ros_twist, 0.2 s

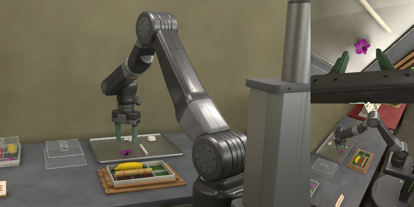R 642 84 69, 0 -1 -100, -74 -68 0, 63. Base. Camera -664 474 504, 91 -36 -20, -36 -93 2

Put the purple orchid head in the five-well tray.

twist: {linear: {x: 0.002, y: 0.000, z: -0.145}, angular: {x: 0.01, y: -0.03, z: -0.39}}
gripper: {position: 0.063}
cmd_vel: {linear: {x: 0.000, y: 0.000}, angular: {z: 0.00}}
